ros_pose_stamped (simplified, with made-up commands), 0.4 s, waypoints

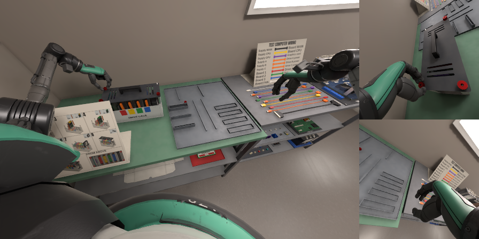R 610 -275 236, 0 -1 -100, 96 27 -1, 28, tips 15 25 124, 24 68 125, 7 68 125, -10 40 66, -21 39 60. L 506 577 183, 0 1 -100, -82 58 0, 15, tips 17 -29 124, 24 -57 125, 7 -60 125, -10 -41 57, -22 -40 52. Base. Head 17 49. Camera 86 22 572, 61 19 -77, 28 -96 -1
right_pose: {position: {x: 0.6098, y: -0.2745, z: 0.2357}, orientation: {x: 0.605, y: 0.796, z: -0.005, w: 0.001}}
right_gripper: {position: 0.0277}
right_thumb: {thumb_x: 0.0149, thumb_y: 0.0255, thumb_z: 0.1240}
right_index: {index_x: 0.0238, index_y: 0.0680, index_z: 0.1253}
right_middle: {middle_x: 0.0066, middle_y: 0.0683, middle_z: 0.1255}
right_ring: {ring_x: -0.0098, ring_y: 0.0400, ring_z: 0.0659}
right_little: {little_x: -0.0214, little_y: 0.0388, little_z: 0.0598}
left_pose: {position: {x: 0.5060, y: 0.5770, z: 0.1833}, orientation: {x: -0.460, y: 0.888, z: 0.005, w: 0.005}}
left_gripper: {position: 0.0148}
left_thumb: {thumb_x: 0.0170, thumb_y: -0.0285, thumb_z: 0.1241}
left_index: {index_x: 0.0236, index_y: -0.0567, index_z: 0.1252}
left_middle: {middle_x: 0.0066, middle_y: -0.0601, middle_z: 0.1245}
left_ring: {ring_x: -0.0098, ring_y: -0.0407, ring_z: 0.0569}
left_little: {little_x: -0.0219, little_y: -0.0403, little_z: 0.0524}
base: {forward: 0.0000, left: 0.0000, turn_left: 0.000}
head: {pan: 0.288, tilt: 0.849}

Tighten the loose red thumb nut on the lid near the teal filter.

right_pose: {position: {x: 0.6093, y: -0.2745, z: 0.2359}, orientation: {x: 0.605, y: 0.796, z: -0.005, w: 0.002}}
right_thumb: {thumb_x: 0.0151, thumb_y: 0.0250, thumb_z: 0.1240}
right_index: {index_x: 0.0238, index_y: 0.0674, index_z: 0.1252}
right_middle: {middle_x: 0.0066, middle_y: 0.0681, middle_z: 0.1255}
right_ring: {ring_x: -0.0099, ring_y: 0.0400, ring_z: 0.0657}
right_little: {little_x: -0.0210, little_y: 0.0393, little_z: 0.0594}
left_pose: {position: {x: 0.5056, y: 0.5765, z: 0.1858}, orientation: {x: -0.745, y: 0.667, z: 0.008, w: 0.005}}
left_gripper: {position: 0.0262}
left_thumb: {thumb_x: 0.0148, thumb_y: -0.0253, thumb_z: 0.1241}
left_index: {index_x: 0.0236, index_y: -0.0657, index_z: 0.1252}
left_middle: {middle_x: 0.0066, middle_y: -0.0658, middle_z: 0.1255}
left_ring: {ring_x: -0.0098, ring_y: -0.0406, ring_z: 0.0623}
left_little: {little_x: -0.0207, little_y: -0.0393, little_z: 0.0577}
base: {forward: 0.0000, left: -0.0001, turn_left: 0.000}
head: {pan: 0.287, tilt: 0.847}
